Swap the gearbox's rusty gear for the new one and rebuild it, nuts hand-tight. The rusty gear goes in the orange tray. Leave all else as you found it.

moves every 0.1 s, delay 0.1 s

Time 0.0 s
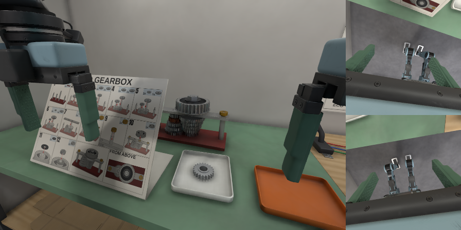C521 R546529278500600500597500474110e607504240 L457529305500600500596500473110e392494268 E516521

hold
R500498500e500502503 L500498500
R500493499e500505509 L500493499e501489494
R500488499e499504512 L500487499e502480490
R500483499e497498510 L500482499e503475490
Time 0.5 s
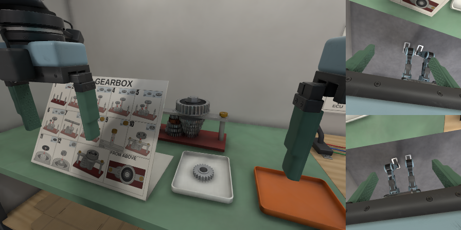C521 R546529279500600500597500474110e607509245 L457528306500600500596500473110e393493267 E516521

R500478500e496488505 L500478499e503473490
R499474500e496480499 L500474500501500500500e504472490
R500475500e496477497 L499474500e504474492
R500478500501500500500e498479497 L499478500e503477494
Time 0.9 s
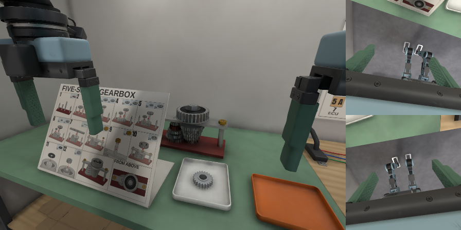C521 R547527281500600500597500474110e606511248 L458527308500600501596500473110e396491265 E516521

R500480500e498480497 L500480500e503478496
R500480500e498479497 L500480500e503478496
R500479500e497479497 L500479500e503478496
R500480500e498480497 L500480500e502479496
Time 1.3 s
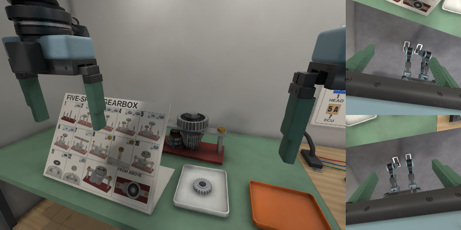C521 R548527283500600501597500474110e606510248 L458526310500600501596500473110e398489265 E516521

R500481500e498480497 L500481500e502479496
R500481500e498480497 L500482501e502479496
R500481500e498480498 L500481500e502479496
R500481500e498480498 L500480500e501479496
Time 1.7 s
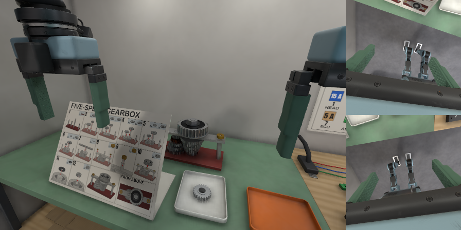C521 R548527285500600501597500474110e606510249 L459527313500600501596500473110e399488266 E516521

R500480500e498480498 L500480500e502478496
R500479500e497479497 L500480500e502478496
R500480500e498480497 L500480500e502478496
R500482500e498481498 L500481500e502478497
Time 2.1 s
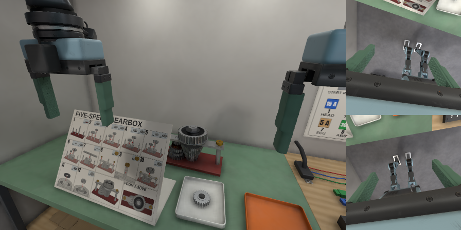C521 R549528288500600501597500474110e606511251 L460527316500600501596500473110e401488267 E516521

R501485501e499482498 L500485501e502478498
R501491502e500485497 L500491502e501481498
R501498501499500500500 L501498502499500500500e501490500
R500501501 L501501501
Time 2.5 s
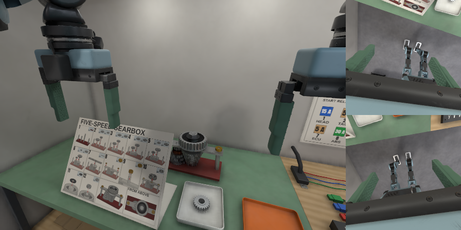C521 R550532292500600500597500474110e607513253 L461531320500600501596500473110e403489270 E516521

hold
hold
hold
R500499499
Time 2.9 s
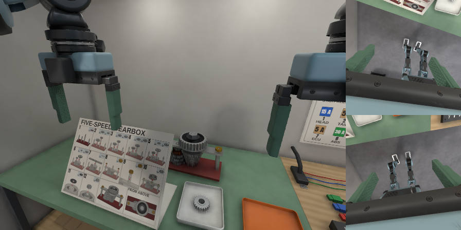C521 R550532292500600500597500474110e607513253 L461531320500600500596500473110e403489270 E516521

B503502503
B508507509
B514513516
B521518522
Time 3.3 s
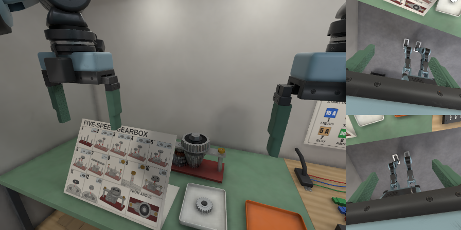C520 R550532292500600500597500474110e606513254 L461531319500600501596500473110e402489271 E516521

B527523529
B531528534
B535532539
B538534542
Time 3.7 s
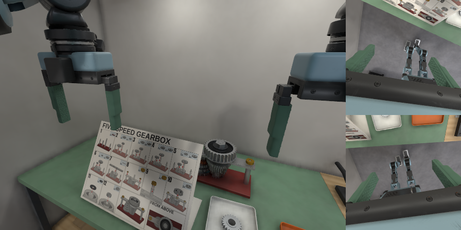C521 R550532292500600500597500474110e606513254 L461531319500600500596500473110e402489270 E516521

B540536545
B541537546
B541537546
B540536545
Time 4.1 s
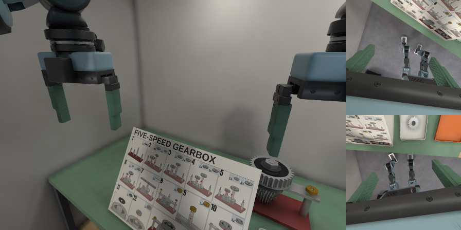C521 R550532292500600500597500474110e607513253 L461531319500600500596500473110e403489270 E516521

B538535543
B535532539
B531528535
B527524530
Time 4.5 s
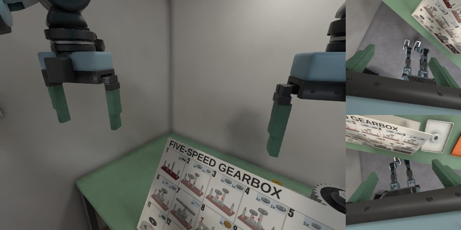C521 R550532292500600500597500474110e608513250 L461531319500600500596500473110e405489269 E516521

B521519524
B515513517
B509507510
hold
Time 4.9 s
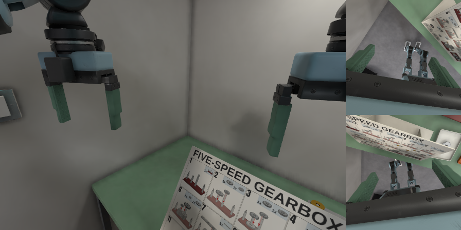C521 R550532292500600500597500474110e607513253 L461531319500600500596500473110e403489270 E516521

hold
hold
hold
hold
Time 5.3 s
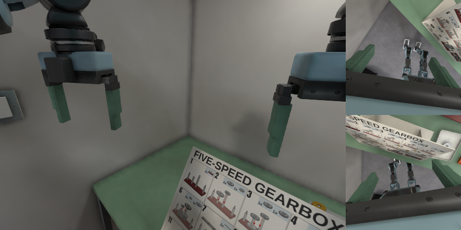C521 R550532292500600500597500474110e607513254 L461531319500600500596500473110e403489270 E516521

hold
hold
hold
E497501
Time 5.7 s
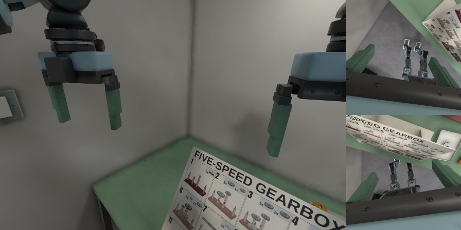C521 R550532292500600500597500474110e607513253 L461531319500600500596500473110e403489270 E516521

E480504
E452510
E419517
E389524
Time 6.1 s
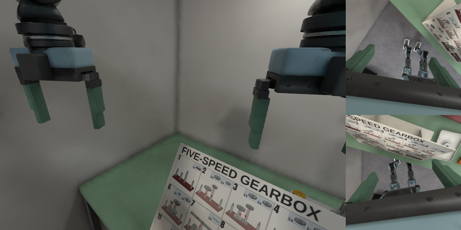C523 R538531299500600500600500490110e601512271 L446530311500600500599500489110e397488253 E506523

E367529
E355531
E354532
E365529
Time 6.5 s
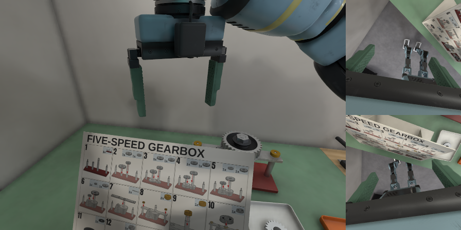C530 R490528308500600500587500548110e558509319 L407527265500600500588500548110e399484189 E472530

E387524
E417518
E452510
hold
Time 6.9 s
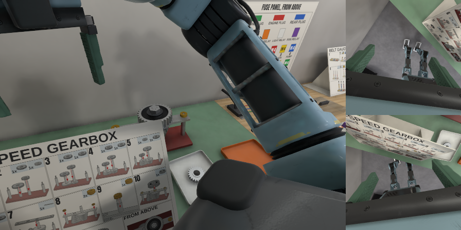C535 R457525296500600500560500580110e514507334 L399525223500600500560500580110e424482151 E447536

hold
hold
hold
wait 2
R494508504496519497460e510489498
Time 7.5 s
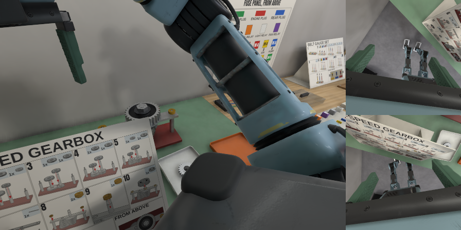C535 R456525295500600500558500581110e512507335 L399525221500600500559500581110e425482150 E446536

R488515509492539494460e512486497
R486517511491546493460e505496500
R486518511492546491460e498505502
R486518511493545489500e495505501
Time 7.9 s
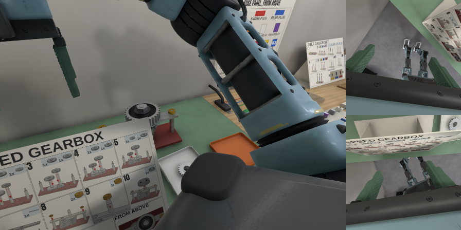C535 R451532299506599488592499538073e514504334 L399525221500600500559500581110e425482150 E446536

R485518510493545487500e493506500
R486517509494545486500e491505499
R486517510495544484500
R486516510496543482500
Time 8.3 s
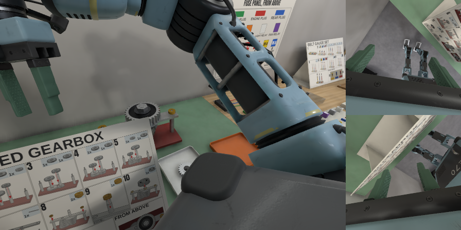C535 R445539303513595472594479472054e511507334 L399525221500600500559500581110e425482150 E446536

R486518510497542480500
R486517510498541478500
R487515510498538479500e483506493
R492509506499523487500
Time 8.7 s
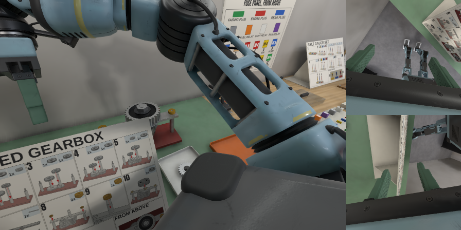C535 R438547308520587456542452423054e504511332 L399525221500600500559500581110e425482149 E446536

R497503502500508496500
hold
R501500500500500500500
hold
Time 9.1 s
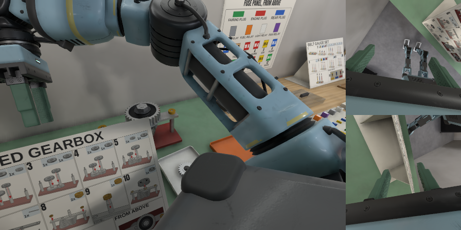C535 R437548308520587454534450420054e503511331 L399525221500600500559500581110e425482150 E446536

R499501499
R493506491500499500500
R487511483
R487514481500499500500
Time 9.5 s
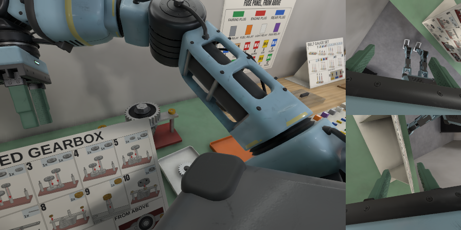C535 R434551304520586454535450421054e500512330 L399525221500600500559500581110e425482149 E446536

R490515483
R497518486
R503520488
R505520489
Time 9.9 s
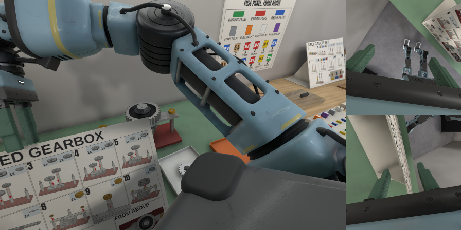C535 R432557299521586454535450421054e498515330 L399525221500600500559500581110e425482150 E446536

R504518490
R502512494
hold
hold
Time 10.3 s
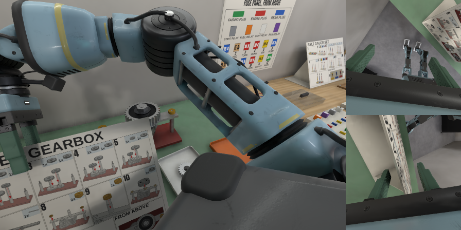C535 R433564295520586454535450421054e499516331 L399525221500600500559500581110e425482150 E446536

R501499500500500500460
R501499500500499500460
R500500500500500500460
R499500500500500500467
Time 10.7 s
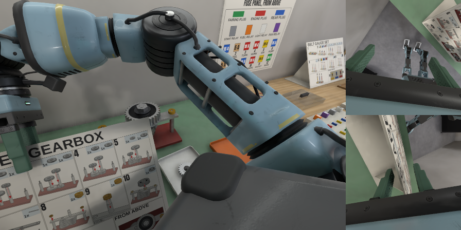C535 R434564295520586454535450421019e499516331 L399525221500600500559500581110e425482149 E446536

hold
R500500500
hold
hold
hold
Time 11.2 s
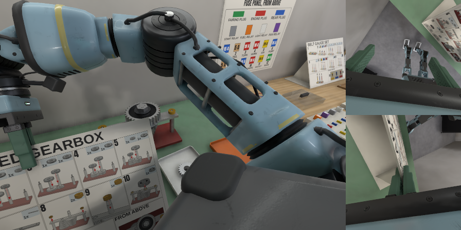C535 R433564295521587454536450421003e499516331 L399525221500600500559500581110e425482149 E446536

R500488500
R499478500500501500500
R497478500500504500500e501488494
R494485501500508500500
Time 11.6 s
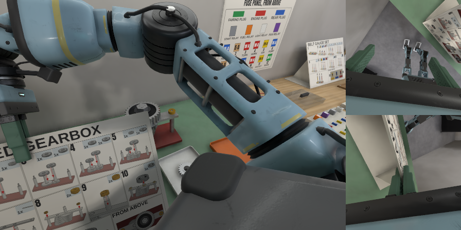C535 R433556295518587454532450419003e499513330 L399525221500600500559500581110e425482150 E446536

R488490503500513500500
R485494504500516500500
R484497504500518500500
R484498504499518499500
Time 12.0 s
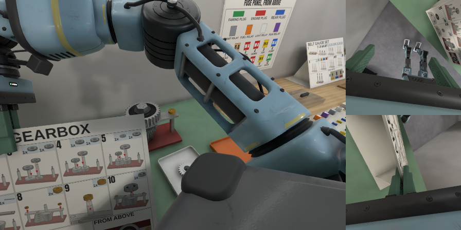C535 R426554297506587451511451414003e500511329 L399524221500600500559500581110e425482149 E446536

R484499503499518499500
R484499502500518500500
R484498502500518500500
R484499502500518499500
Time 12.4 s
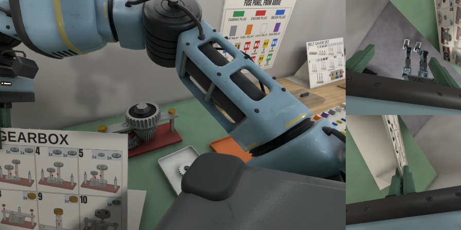C535 R420554298493587451489450414003e501511329 L399524221500600500559500581110e425482149 E446536

R484500501500518499500e501494496
R484499501499518500500e501492496
R484499501499518500500
R484499500500517500500
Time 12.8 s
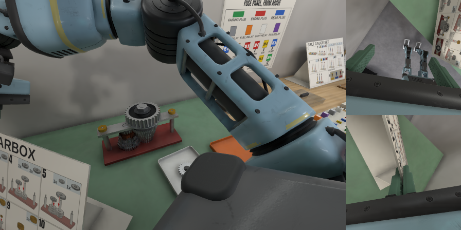C535 R411555298479587455462450422003e500508328 L399525221500600500559500581110e425482150 E446536

R484499500500517500500
R483498500500518500500
R483499499499518500500
R483499498499517500500
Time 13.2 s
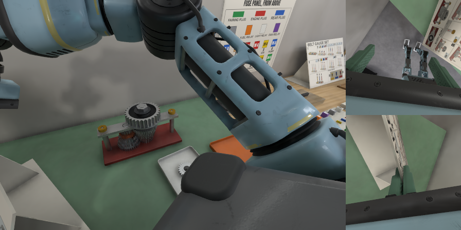C535 R404554298468587462445450433003e499505324 L399525221500600500559500581110e425482150 E446536

R483500499500518500500
R483500499500518499500
R483500498500517500500e492498490
R482501497499517500500e491500490
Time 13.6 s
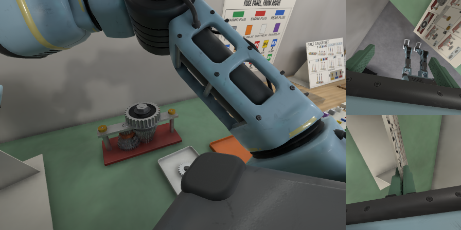C535 R397555298459587473428451451003e496503319 L399525221500600500559500581110e425482150 E446536

R485504498499515501500e492501492
R488507499499512501500e494503496
R494513499499507500500e495506500
R498515499
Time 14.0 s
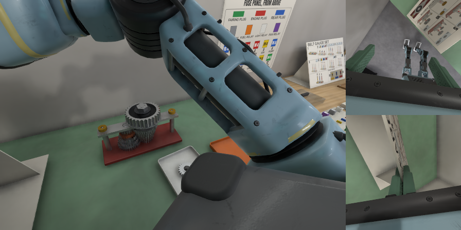C535 R391558297454587480420450465003e493504317 L399525221500600500559500581110e425482150 E446536

R501512500
R500502500
hold
hold
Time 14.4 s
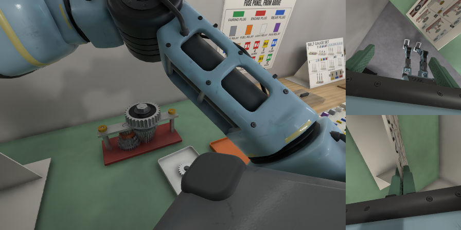C535 R391561297455587480420451465003e493505317 L399525221500600500559500581110e425482150 E446536

hold
R500501500499500501500
R500504500
R501505500
R501504500
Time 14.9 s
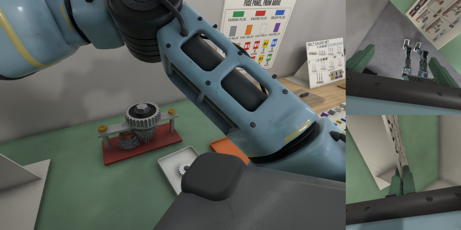C535 R391563296454587480420450466003e493505318 L399525221500600500559500581110e425482149 E446536

R500504500500500501500
R500504500
R500504500
R500499500
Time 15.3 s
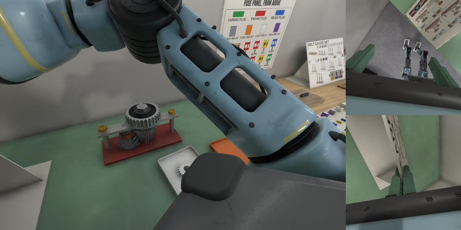C535 R391564297454586480421450466003e492506318 L399525221500600500559500581110e425482150 E446536

hold
hold
hold
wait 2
R500500500500500500540
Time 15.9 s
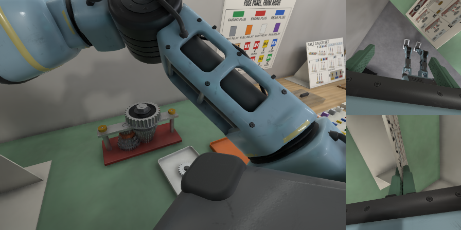C535 R391564296454587480421450466003e493506318 L399525221500600500559500581110e425482149 E446536

R500500500500500500540
R500500500500500500540
R500500501500500500532
hold
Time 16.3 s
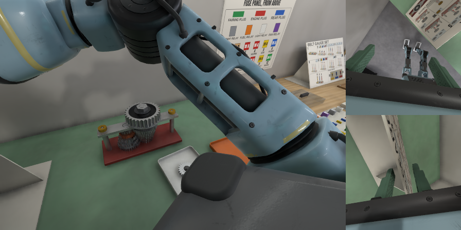C535 R391564297454587480421450466051e492506318 L399525221500600500559500581110e425482150 E446536

hold
R502497500
R507488502
R511479505
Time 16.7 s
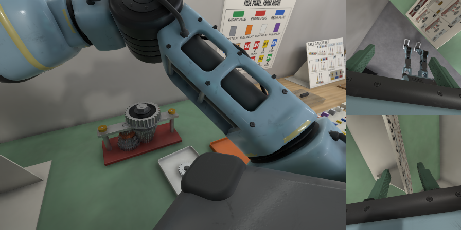C535 R393562297454587480421450466054e494504318 L399525221500600500559500581110e425482150 E446536

R514475505
R514475505e515491507
R513476505e514495509
R511480505500500500500
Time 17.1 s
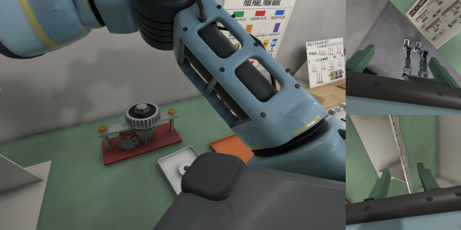C535 R398551300454587480421450466054e500501322 L399525221500600500559500581110e425482150 E446536

R506488503
hold
hold
hold
